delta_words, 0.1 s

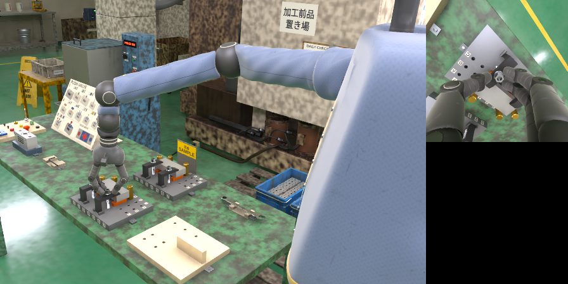R -354 738 1310, -6 100 0, -100 -6 4, 22, tips 0 -23 176, 15 22 178, -15 22 178. Base. Camera 825, 1 38 92, 100 -4 0

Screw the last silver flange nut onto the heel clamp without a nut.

R right 0 ccw 13 tipright 1 open 1t500500500i500500500m500500500
